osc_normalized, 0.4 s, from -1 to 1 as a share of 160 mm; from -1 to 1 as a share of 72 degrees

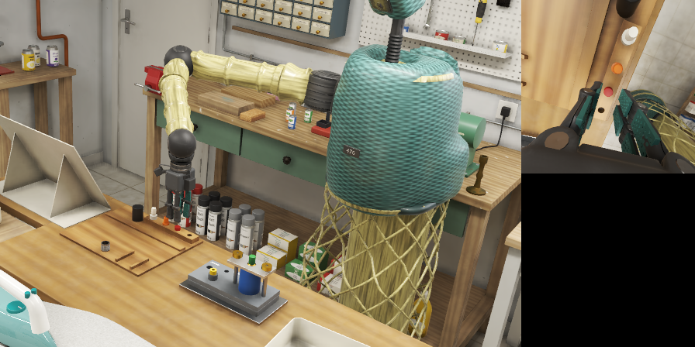R 605 -333 85, 0 0 -100, -99 -14 0, 31. Camera 1878 1053 1042, -70 -59 -39, -67 74 9

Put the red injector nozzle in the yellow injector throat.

[-0.005, 0.002, -0.048, 0.000, 0.000, 0.000, 0.45]
